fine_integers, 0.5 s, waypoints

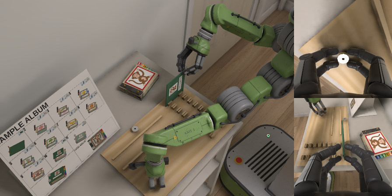R 410 363 154, -11 69 -71, 99 12 -4, 7, tips 18 -12 147, 18 11 147, -18 12 147, -18 -12 147. L 181 714 8, 0 0 -100, 87 -50 0, 17, tips 18 16 130, 18 -17 130, -18 -18 130, -18 18 130. Base. Camera -231 1064 1236, 47 -37 -80, -63 -78 -1
40976,36330,15419,-16495,-18226,-6306,743,1849,-1203,14664,1842,1140,14652,-1842,1151,14672,-1842,-1204,14664,18115,71377,776,27153,15769,10,1736,1842,1603,13027,1842,-1733,13024,-1842,-1759,13010,-1842,1751,13026,0,0,0

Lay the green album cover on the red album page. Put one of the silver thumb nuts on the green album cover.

40870,37417,14515,-16505,-18208,-6346,0,1848,-703,14664,1842,640,14652,-1842,651,14672,-1842,-704,14664,18106,71346,713,27168,15770,17,288,1842,1013,13030,1842,-782,13029,-1842,-1007,13011,-1842,800,13031,5,4,3
